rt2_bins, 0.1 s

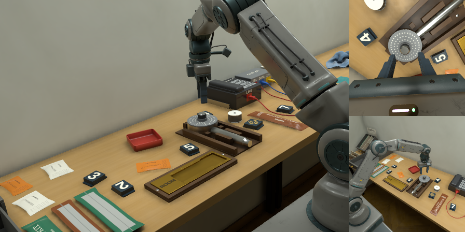R 656 -153 132, 0 0 -100, -84 54 0, 48. Camera -254 667 571, 74 -56 -38, -63 -77 -8

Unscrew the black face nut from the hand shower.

0 129 128 120 128 128 116 143
